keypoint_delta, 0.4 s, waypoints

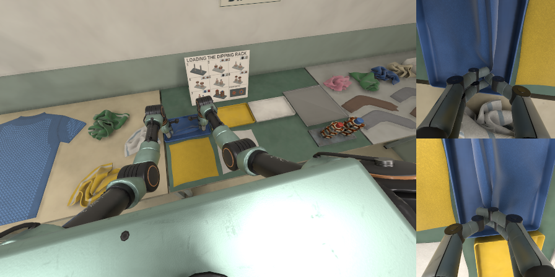R -39 735 487, -9 99 9, -23 -11 97, 0, tips 0 2 140, 12 -8 139, -12 4 146. L -232 734 440, 4 99 12, 24 11 -96, 0, tips 0 7 144, 12 -2 146, -12 0 145. Base. Camera 769, 0 88 48, 100 0 0

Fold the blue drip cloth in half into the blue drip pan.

R502504497500499494500501494t500519486i500493495m500476486 L501504497502499494502501494t500470479i500524486m500523486 B500500500
